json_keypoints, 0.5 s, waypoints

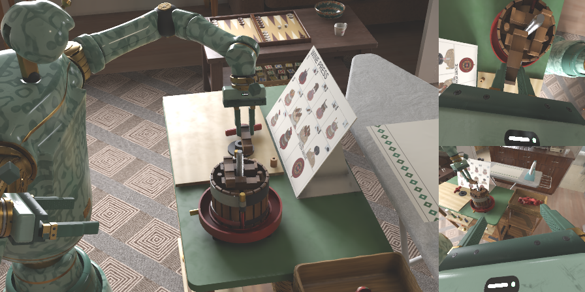R 298 -378 451, 77 50 -38, 61 -75 26, 110. L 551 207 230, 5 -30 -95, -98 -18 1, 23. Base. Camera 636 -1128 1172, -9 80 -60, 100 10 -3
{"right": {"points": [205.5, -438.7, 497.4, 258.4, -329.7, 434.6, 338.3, -426.7, 468.0]}, "left": {"points": [545.6, 243.3, 344.6, 530.1, 203.1, 230.6, 572.6, 210.9, 230.2]}, "base": [0.0, 0.0, 0.000]}

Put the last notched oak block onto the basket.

{"right": {"points": [205.4, -438.9, 497.3, 258.2, -329.8, 434.6, 338.1, -426.8, 468.0]}, "left": {"points": [565.7, 175.2, 321.3, 561.6, 136.7, 207.3, 581.5, 139.9, 207.2]}}
